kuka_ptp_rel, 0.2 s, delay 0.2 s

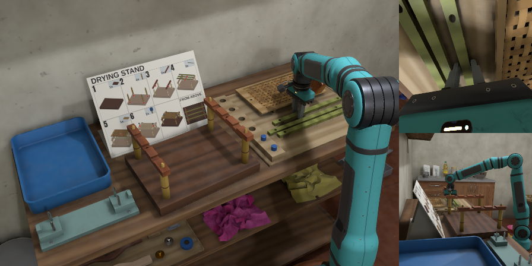R joints 25 7 106 0 67 66, 647 -269 24, 0 0 -100, 100 -1 0, 26. Base. Camera -347 675 975, 70 -35 -62, -48 -88 -4

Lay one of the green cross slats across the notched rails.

PTP_REL {A1 0.01, A2 -0.25, A3 -0.63, A4 0.00, A5 0.88, A6 -0.01}
GRIP(0.0)
